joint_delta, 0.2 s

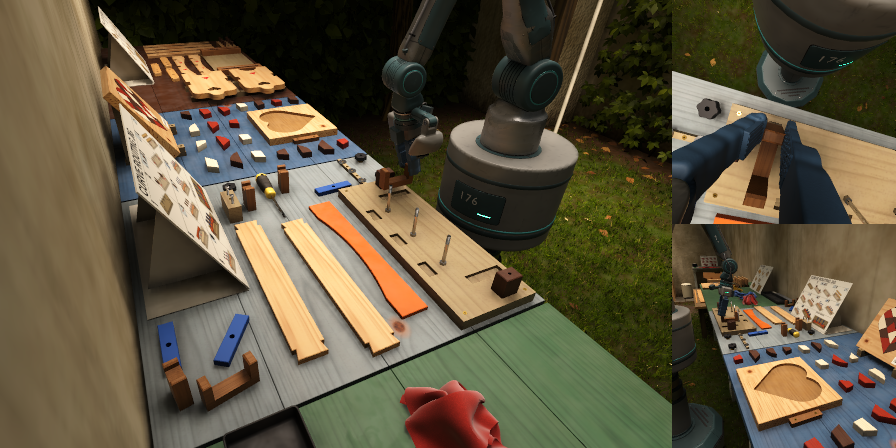R joints 27 20 137 -2 38 -3, 292 -137 97, -24 10 -97, 38 93 0, 23. Torso joints 173. Base. Camera 1156 344 597, -62 -53 -58, -66 75 3

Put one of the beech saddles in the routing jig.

R500506504500486500477 B500500500
